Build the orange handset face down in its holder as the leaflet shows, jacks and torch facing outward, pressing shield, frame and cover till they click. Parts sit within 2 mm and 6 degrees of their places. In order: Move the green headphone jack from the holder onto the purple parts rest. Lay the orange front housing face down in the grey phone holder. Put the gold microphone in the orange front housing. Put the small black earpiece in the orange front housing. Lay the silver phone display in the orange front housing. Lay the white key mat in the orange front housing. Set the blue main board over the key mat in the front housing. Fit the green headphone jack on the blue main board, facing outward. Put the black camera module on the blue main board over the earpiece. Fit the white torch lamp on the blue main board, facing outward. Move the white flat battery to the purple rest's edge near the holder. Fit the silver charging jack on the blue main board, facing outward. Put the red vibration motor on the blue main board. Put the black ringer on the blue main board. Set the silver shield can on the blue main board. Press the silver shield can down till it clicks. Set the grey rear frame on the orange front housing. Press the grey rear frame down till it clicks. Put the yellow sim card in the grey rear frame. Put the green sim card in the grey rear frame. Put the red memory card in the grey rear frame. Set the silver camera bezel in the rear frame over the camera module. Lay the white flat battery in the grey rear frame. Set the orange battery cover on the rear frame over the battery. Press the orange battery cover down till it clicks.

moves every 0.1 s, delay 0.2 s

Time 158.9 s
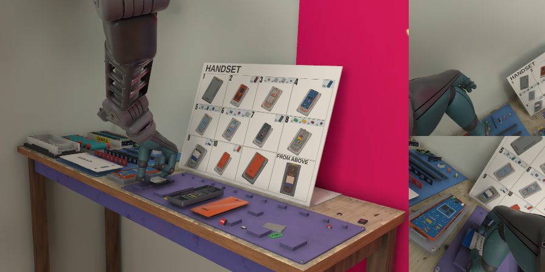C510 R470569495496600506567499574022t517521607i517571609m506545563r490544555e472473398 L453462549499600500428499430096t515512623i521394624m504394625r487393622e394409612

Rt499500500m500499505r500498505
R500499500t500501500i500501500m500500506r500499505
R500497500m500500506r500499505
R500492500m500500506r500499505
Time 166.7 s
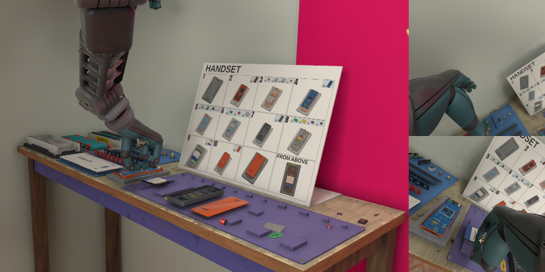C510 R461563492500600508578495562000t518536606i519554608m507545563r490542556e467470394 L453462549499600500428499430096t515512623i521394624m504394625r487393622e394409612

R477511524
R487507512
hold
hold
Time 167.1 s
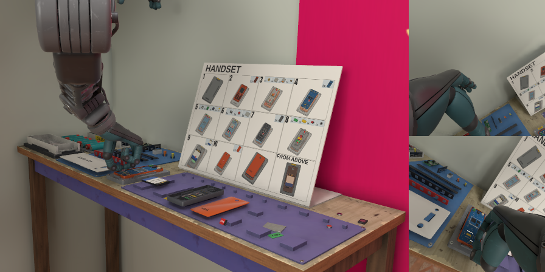C510 R449567504499600508578495563000t518536606i519554608m507545563r490542556e454485402 L453462549499600500429499430096t515512623i521394624m504394625r487393622e394409612

R501500500
R500501500
R501503500
R501505500
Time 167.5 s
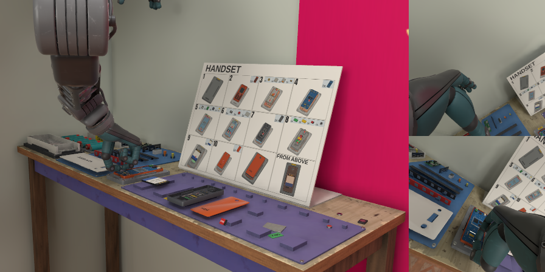C510 R448567505499600509578495563000t518536606i519554608m507545563r490542556e452486403 L453462549499600500428499430096t515512623i521394624m504394625r487393622e394409612

R500505500
R500504500
hold
hold
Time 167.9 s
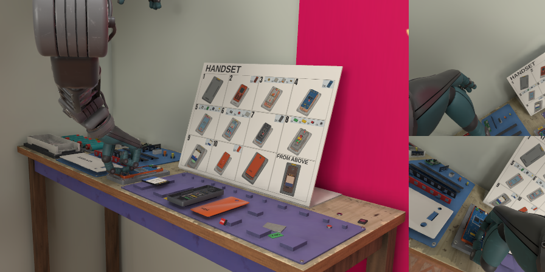C510 R448569505499600509578495563000t518536606i519554608m507545563r490542556e452486403 L453462549499600500428499430096t515512623i521394624m504394625r487393622e394409612

hold
R499500500500501500500
hold
hold
hold
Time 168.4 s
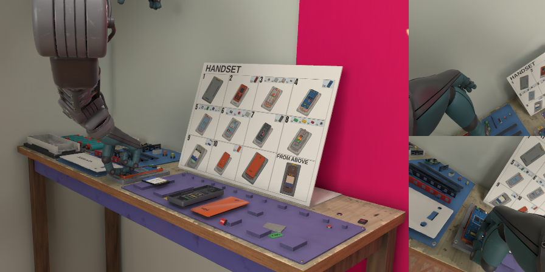C510 R448569505499600509578495562000t518536606i519554608m507545563r490542556e452486403 L453462549499600500428499430096t515512623i521394624m504394625r487393622e394409612

hold
Rt501503499i501497499
Rt500501500i500499500
Rt500499500i500501500
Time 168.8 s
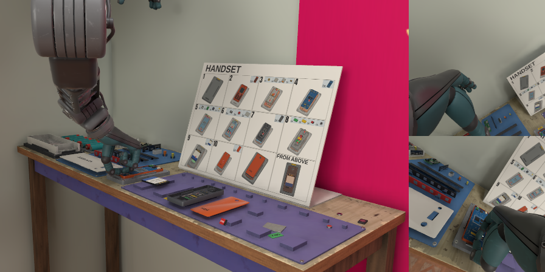C510 R448569505499600509578495562000t518536606i519554608m507545563r490542556e452487403 L453462549499600500428499430096t515512623i521394624m504394625r487393622e394409612

Rt500496500i499504500
hold
Rt500498500i499505500m500499504r500499504
Rm500498507r500498506
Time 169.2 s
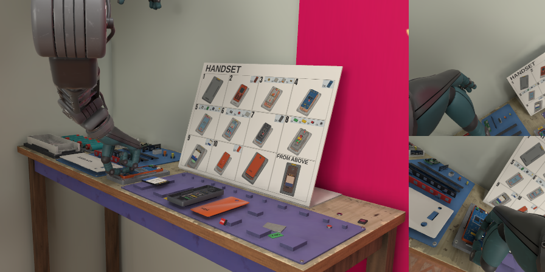C510 R448569505499600509578495562001t518534606i518557608m507545563r490542556e452487403 L453462549499600500428499430096t515512623i521394624m504394625r487393622e394409612

Rm499499509r500498506
R500499500r500499505
R500497500m500501504r500500504e504500500
R501494499e505498499
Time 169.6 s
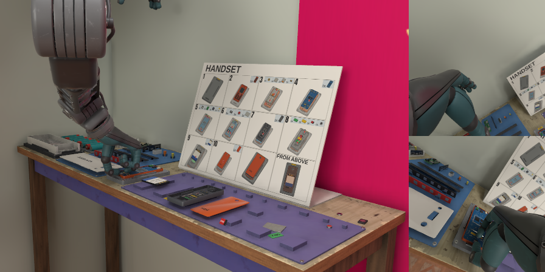C510 R448569505499600509578495562003t518533606i518561608m506543571r490540562e452487403 L453462549499600500428499430096t515512623i521394624m504394625r487393622e394409612

R503488497m500501502e507494495
R504486494r500500501
R504491495
hold
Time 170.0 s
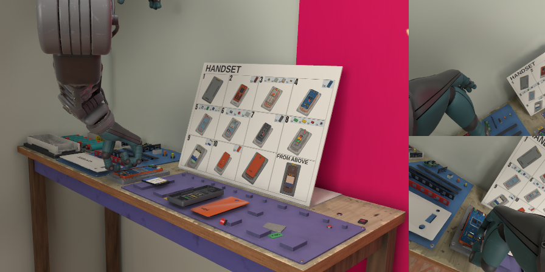C510 R449566504499600509578495562004t518533606i518561608m506544573r490540565e453485402 L453462549499600500428499430096t515512623i521394624m504394625r487393622e394409612

hold
hold
R508495486
R518490472500501499500
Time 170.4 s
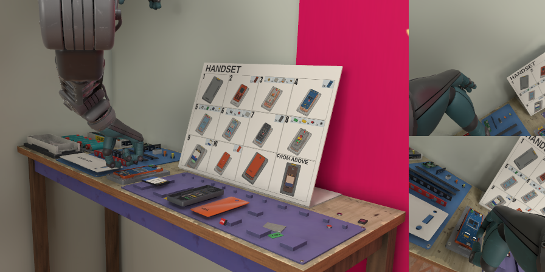C510 R450564503499600509578495562004t518533606i518561608m506544574r490540566e455484401 L453462549499600500428499430096t515512623i521394624m504394625r487393622e394409612

R529490460499502499500
R534493460499503500500
R539496461e536459486
R542497462499502500500e538458491
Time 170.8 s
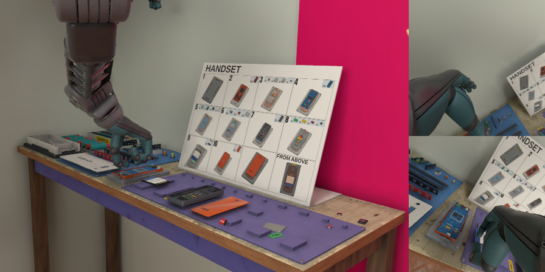C510 R458561491500600508579495561004t518533606i518561608m506544574r490540566e461475395 L453462549499600500428499430096t515512623i521394624m504394625r487393622e394409612

R544499463499502499500e535459496
R544500465499503499500e532461500
R545501466499503499500
R546501468
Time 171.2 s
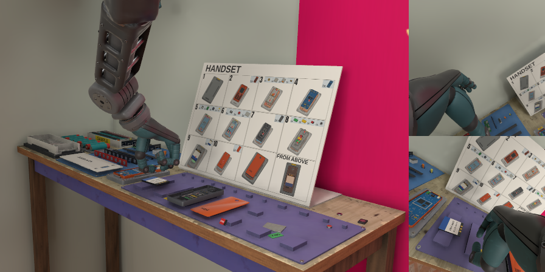C510 R476560476500600507581496558004t518533606i518561608m506544574r490540566e476458391 L453462549499600500428499430096t515512623i521394624m504394625r487393622e394409612

R546501468499502500500
R547502469499503500500
R547502469499503499500
R547503470499502499500
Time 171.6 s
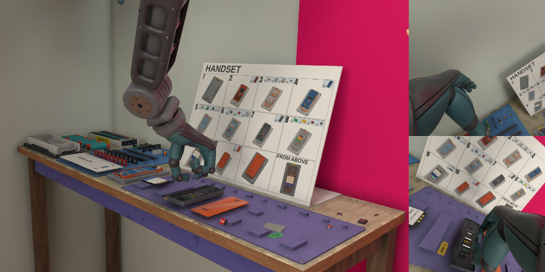C510 R497561461501600506583496555004t518533606i518561608m506544574r490540566e490440394 L453462549499600500428499430096t515512623i521394624m504394625r487393622e394409612

R547504471499502499500
R548504472499502499500
R549504473499502500500
R550504474499502500500
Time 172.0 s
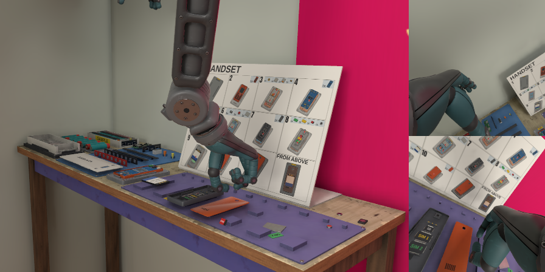C510 R514562451502600505585496553004t518533606i518561608m506544574r490540566e495434397 L453462549499600500428499430096t515512623i521394624m504394625r487393622e394409612

R550506475499502499500
R549508477499503499500
R550509480
R550510484500502500500
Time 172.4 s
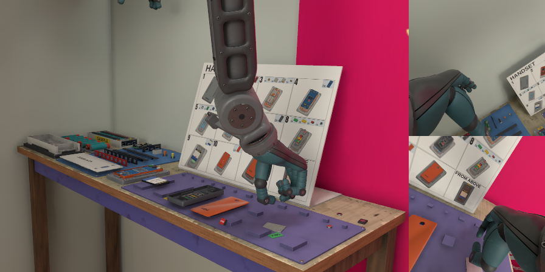C510 R535565440502600504586496551004t518533606i518561608m506544574r490540566e495434398 L453462549499600500428499430096t515512623i521394624m504394625r487393622e394409612

R542511487500502499500
R530511491
R516507496
hold
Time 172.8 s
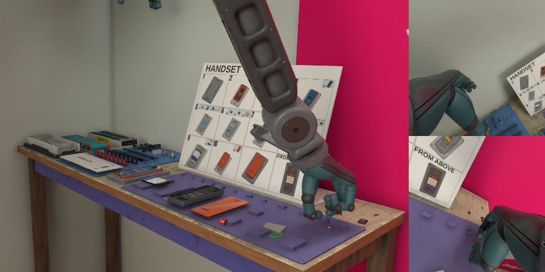C510 R554569434503600504587496548004t518533606i518561608m506544574r490540566e488447395 L453462549499600500428499430096t515512623i521394624m504394625r487393622e394409612

hold
hold
R498504503
R497508505
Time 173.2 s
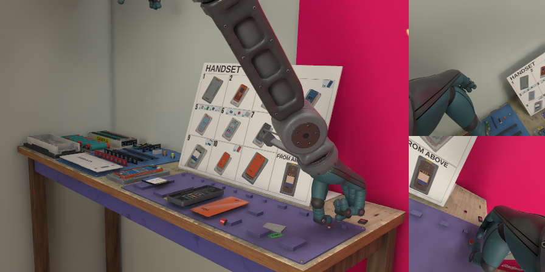C510 R557570434503600504587495548004t518533606i518561608m506544574r490540566e485453395 L453462549499600500428499430096t515512623i521394624m504394625r487393622e394409612

R497509504
R498507501499501501500
R499504500
R501501500500500500500
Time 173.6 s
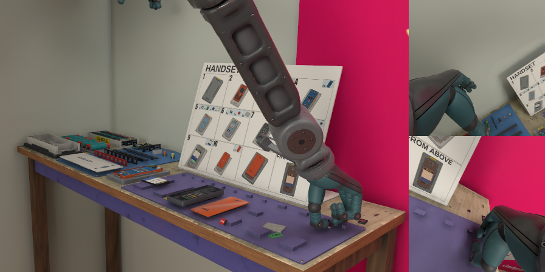C510 R556573435503600504588496548004t518533606i518561608m506544574r490540566e486455396 L453462549499600500428499430096t515512623i521394624m504394625r487393622e394409612

hold
hold
Rt500500501
Rt500504501i501495501
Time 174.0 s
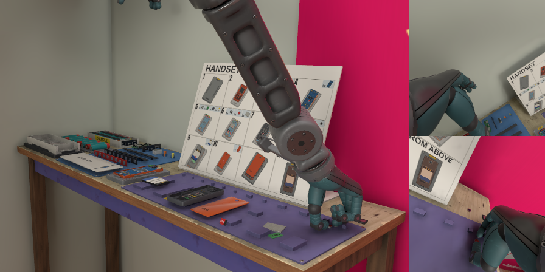C510 R557573435503600503588496548004t518534606i518561608m506544574r490540566e487455397 L453462549499600500428499430096t515512623i521394624m504394625r487393622e394409612

hold
hold
Rt500502500i500495500
Rt500498499i500498499
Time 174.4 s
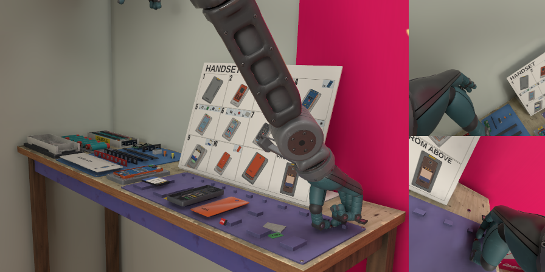C510 R557573435503600503588496548000t518537607i519557608m506544574r490540566e487454397 L453462549499600500428499430096t515512623i521394624m504394625r487393622e394409612

Rt500501498i500496498m500500498r500500498
Rm500500497r500500497
Rt501503498i501496498m500500497
Rm500500497r500500497
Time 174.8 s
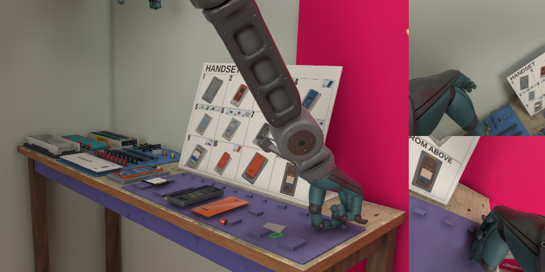C510 R557573435503600503588496548000t517536606i519556608m506544573r490540565e487454397 L453462549499600500428499430096t515512623i521394624m504394625r487393622e394409612

Rm500500497r500500497
Rt500504498m500500497
R499499500t500505498i500495498m500500497r500500497
R499496500e500495498
R500489500i501495498m500500497r500501497e504488497
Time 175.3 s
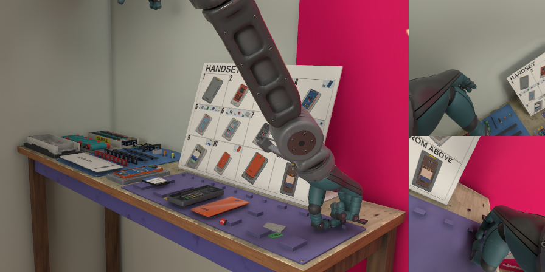C510 R557573435503600503588496548000t518536606i519556607m506544568r490540561e487455397 L453462549499600500428499430096t515512623i521394624m504394625r487393622e394409612

R501485500e506482497
R502488500m500500497r500501498e506486499
Re502495500
R499500501
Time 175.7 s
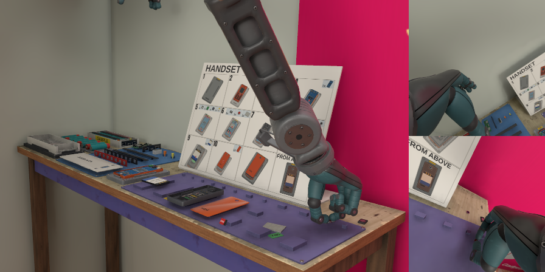C510 R556570435503600503588496548000t517535606i519555608m506544565r490541558e488450396 L453462549499600500428499430096t515512623i521394624m504394625r487393622e394409612

Rm500501499r500501499
R498499502
R487494510500498500500
R474489520500496500500
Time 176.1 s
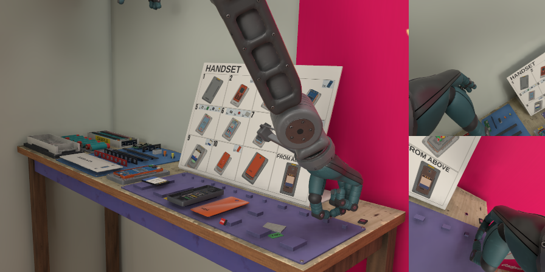C510 R556569435503600503588496548000t517535606i519555608m506544563r490542556e489449396 L453462549499600500429499430096t515512623i521394624m504394625r487393622e394409612

R462488527500494501500
R456491531501493501500
R452494533501493501500
R452495534501493501500
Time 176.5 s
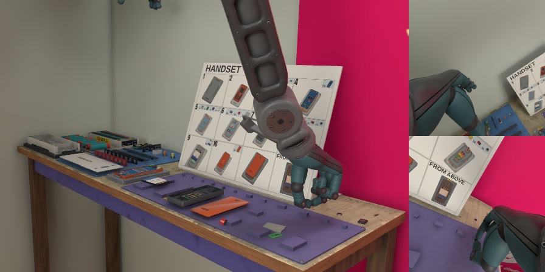C510 R544564444502600503585496553000t517536606i519555608m506545563r490543556e494438397 L453462549499600500428499430096t515512623i521394624m504394625r487393622e394409612

R452496534501493501500
R452497534501493502500
R451498534501493502500
R452499534501493501500
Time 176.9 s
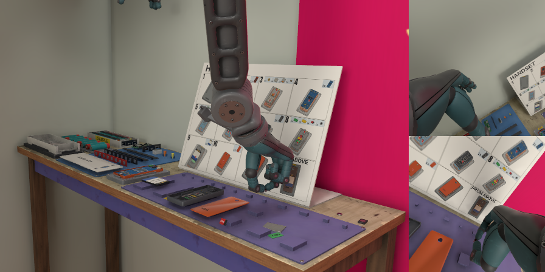C510 R526562455501600505580496560000t517536606i519555608m506545563r490543556e495436397 L453462549499600500428499430096t515512623i521394624m504394625r487393622e394409612

R452500534501493501500
R452500534501493501500
R452500534501492501500
R451501534501492501500
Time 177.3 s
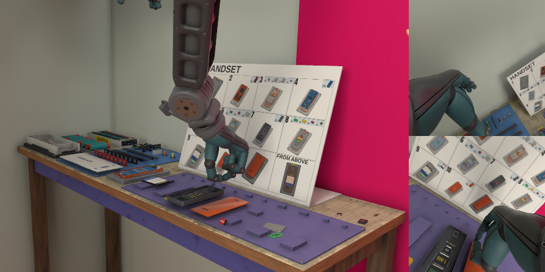C510 R506562469499600505574497568000t517536606i519555608m506545563r490543556e491442396 L453462549499600500428499430096t515512623i521394624m504394625r487393622e394409612

R451501534501493501500
R451502534501493501500
R452503533502493501500
R452504533502493501500
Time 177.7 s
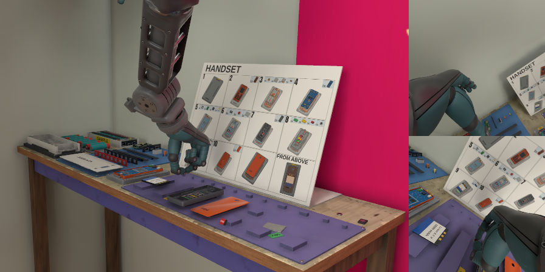C510 R486562483497600506566497575000t517536606i519555608m506545563r490543556e485454395 L453462549499600500428499430096t515512623i521394624m504394625r487393622e394409612

R452506533501493501500e478537512
R454508533501494501500e479537515
R462510527501495501500
R471510519501496501500
